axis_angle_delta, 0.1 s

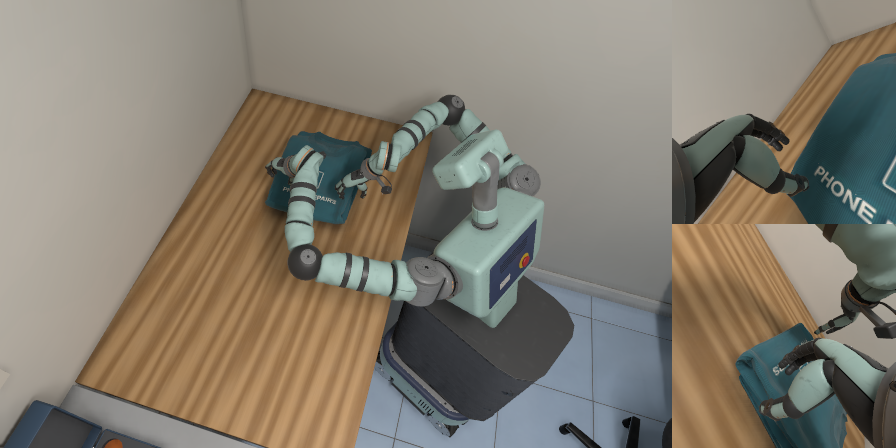R 489 123 929, -2 -9 -100, 74 66 -7, 48, tips 12 9 105, 18 70 105, 4 69 105. L 688 233 929, 10 -3 -99, -97 -21 -9, 48, tips 12 -9 105, 18 -69 106, 3 -70 105. Base. Camera -41 810 2061, 36 -42 -83, -71 -70 5

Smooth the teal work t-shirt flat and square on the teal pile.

right position: 0.0 -1.0 0.9; rotation: -0.79 0.60 -0.05 0.3; gripper: 4.8; thumb: 0.0 0.0 0.0; index: 0.0 0.0 0.0; middle: 0.0 0.0 0.0
left position: -0.7 -1.2 0.8; gripper: 4.8; thumb: 0.0 -0.1 0.0; index: 0.0 0.1 0.0; middle: 0.0 0.1 0.0
base: 0.0 0.0 0.0
